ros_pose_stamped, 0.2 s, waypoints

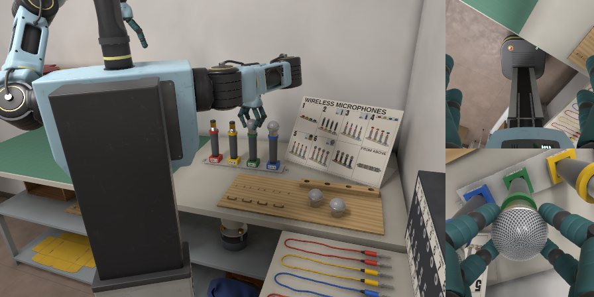R 543 -413 978, 1 0 -100, 78 63 1, 32, tips 19 -24 130, 19 24 131, -19 24 130, -19 -24 130. L 483 38 1338, 0 0 -100, 0 -100 0, 112, tips 19 66 131, 19 -66 131, -19 -66 131, -19 66 131. Base. Camera -713 -133 1441, 91 -11 -40, -14 -99 -6
right_pose: {position: {x: 0.5428, y: -0.4129, z: 0.9775}, orientation: {x: 0.433, y: 0.901, z: 0.003, w: 0.002}}
right_gripper: {position: 0.0322}
right_thumb: {thumb_x: 0.0192, thumb_y: -0.0243, thumb_z: 0.1301}
right_index: {index_x: 0.0186, index_y: 0.0241, index_z: 0.1307}
right_middle: {middle_x: -0.0186, middle_y: 0.0239, middle_z: 0.1304}
right_ring: {ring_x: -0.0186, ring_y: -0.0240, ring_z: 0.1304}
left_pose: {position: {x: 0.4827, y: 0.0379, z: 1.3383}, orientation: {x: -1.000, y: 0.000, z: 0.001, w: 0.001}}
left_gripper: {position: 0.1117}
left_thumb: {thumb_x: 0.0186, thumb_y: 0.0661, thumb_z: 0.1310}
left_index: {index_x: 0.0186, index_y: -0.0661, index_z: 0.1310}
left_middle: {middle_x: -0.0186, middle_y: -0.0661, middle_z: 0.1310}
left_ring: {ring_x: -0.0186, ring_y: 0.0661, ring_z: 0.1310}
base: {forward: 0.0000, left: 0.0000, turn_left: 0.000}

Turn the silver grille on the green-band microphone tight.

right_pose: {position: {x: 0.5429, y: -0.4132, z: 0.9775}, orientation: {x: 0.241, y: 0.970, z: 0.004, w: 0.000}}
right_gripper: {position: 0.0417}
right_thumb: {thumb_x: 0.0192, thumb_y: -0.0283, thumb_z: 0.1303}
right_index: {index_x: 0.0186, index_y: 0.0282, index_z: 0.1309}
right_middle: {middle_x: -0.0186, middle_y: 0.0280, middle_z: 0.1306}
right_ring: {ring_x: -0.0186, ring_y: -0.0281, ring_z: 0.1306}
left_pose: {position: {x: 0.4822, y: 0.0380, z: 1.3384}, orientation: {x: -1.000, y: 0.000, z: 0.000, w: 0.000}}
base: {forward: 0.0005, left: -0.0002, turn_left: 0.000}
